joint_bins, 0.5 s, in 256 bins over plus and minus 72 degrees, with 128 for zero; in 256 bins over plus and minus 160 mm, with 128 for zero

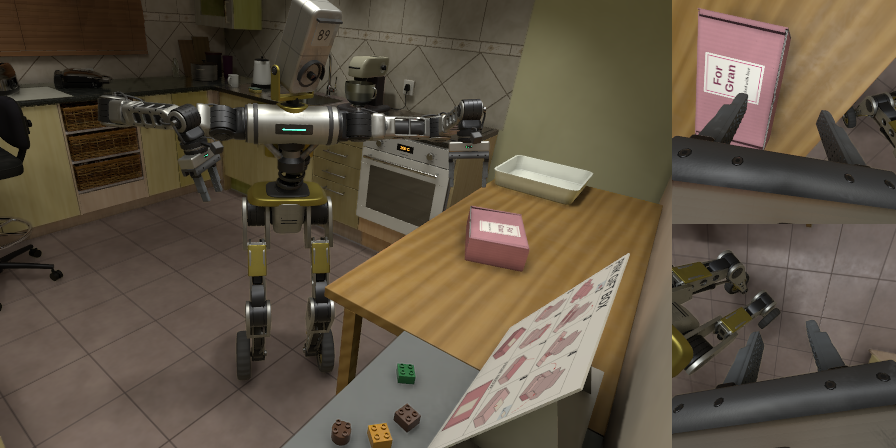R joints 131 80 -117 133 113 -83 -8, 300 -244 152, 0 26 -97, 86 -49 -13, 50. L joints 113 96 -89 108 89 -100 -18, 353 490 197, 26 5 -96, -46 -87 -17, 80. Torso joints 392. Base. Camera 1424 -143 611, -88 20 -44, 19 98 7

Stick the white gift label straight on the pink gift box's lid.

done
